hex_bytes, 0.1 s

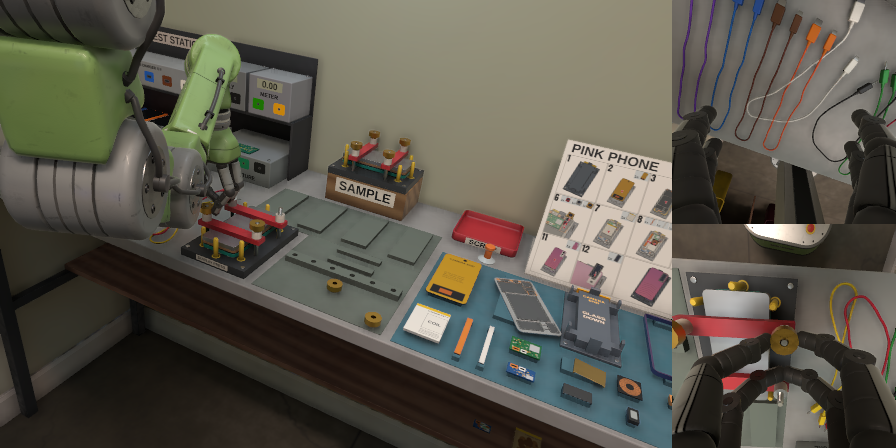R -183 419 832, 0 100 0, -94 0 35, 19, tips 17 -17 146, 18 18 146, -18 4 141, -18 -5 141. L -529 352 1073, 0 100 0, 100 0 -5, 126, tips 18 74 147, 18 -74 147, -18 -74 147, -18 74 147. Base. Camera 498, 5 46 88, 99 -11 0

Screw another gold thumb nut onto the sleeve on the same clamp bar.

7FD7DC8008018019A2F818008008007F37FF7F5800800800800800800800800800800800800000800800800800800800800800800800800800800800800
